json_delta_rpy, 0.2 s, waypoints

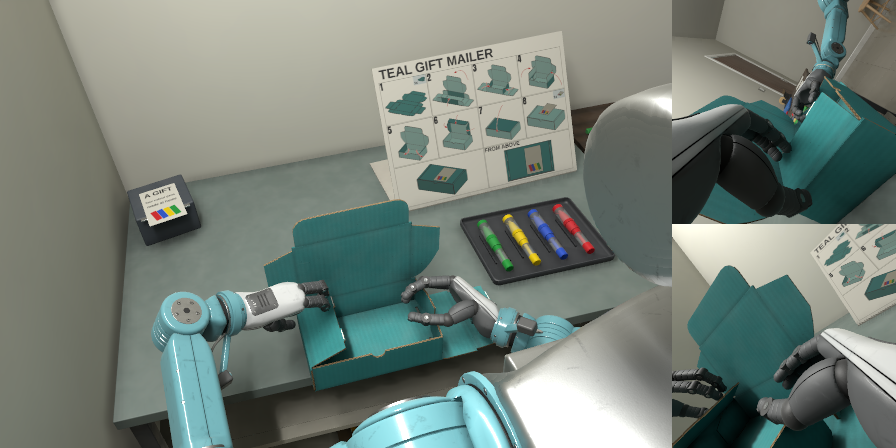R 459 87 910, 12 99 -7, 98 -10 18, 26, tips 22 28 124, 21 69 125, 6 70 125. L 486 262 933, 37 -42 -83, -1 89 -45, 48, tips 15 -15 124, 21 -78 125, 4 -78 125. Base. Camera -122 323 1666, 73 -15 -67, -27 -96 -7

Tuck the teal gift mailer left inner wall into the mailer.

{"right": {"position": {"x": -1.6, "y": -0.6, "z": -15.9}, "rotation": {"roll": 0.2, "pitch": 1.4, "yaw": 0.0}, "grip": 0.29, "thumb": {"thumb_x": -6.2, "thumb_y": -2.5, "thumb_z": -0.5}, "index": {"index_x": 0.0, "index_y": 0.1, "index_z": 0.0}, "middle": {"middle_x": -2.1, "middle_y": -0.9, "middle_z": -0.1}}, "left": {"position": {"x": 9.4, "y": -6.8, "z": -15.1}, "rotation": {"roll": 7.1, "pitch": -5.1, "yaw": -3.3}, "grip": 0.51, "thumb": {"thumb_x": 0.1, "thumb_y": -0.1, "thumb_z": 0.0}, "index": {"index_x": 0.1, "index_y": -1.7, "index_z": 0.1}, "middle": {"middle_x": 0.1, "middle_y": -0.4, "middle_z": -0.3}}, "base": {"forward": 0.0, "left": -0.1, "turn_left": 0.0}}
